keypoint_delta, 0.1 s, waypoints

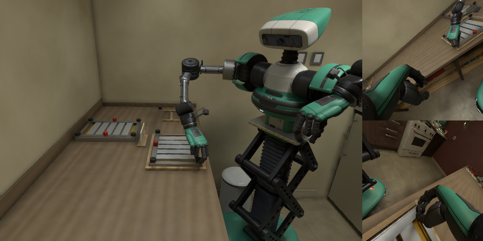R 91 524 857, 0 100 0, 51 0 -86, 19, tips 15 29 124, 24 62 125, 6 64 125, -10 41 58, -21 40 53. L 365 288 589, 1 100 1, 100 -1 4, 16, tips 15 -31 125, 23 -61 126, 7 -62 126, -10 -40 66, -21 -39 59. Base. Camera 573, 1 38 93, 100 -3 0

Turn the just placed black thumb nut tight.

R500498501514501488486500507t502516495i498491497m500491497r500500498l500501499 L500501500505499499496499499t500500500i500501499m500501499r500500500l500500499 B501500500
